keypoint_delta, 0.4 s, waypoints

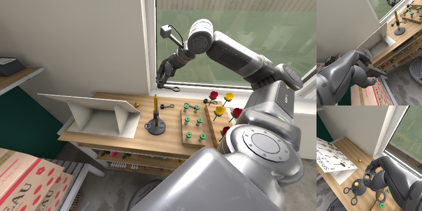R 12 275 406, -37 89 -28, -27 19 95, 22, tips 15 27 124, 24 64 126, 6 65 125, -10 42 56, -22 42 51. L -430 187 9, 0 100 0, -17 0 -99, 46, tips 15 -16 124, 24 -77 126, 6 -77 125, -10 -40 66, -22 -39 60. Base. Head -35 47. Camera 589, 0 73 69, 100 0 0

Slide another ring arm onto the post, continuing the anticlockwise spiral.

R473497465514503501513498470t502520494i498490497m500490496r500500500l500500500 L499500500502500505500500496t500499501m500499501r500500500l500500500
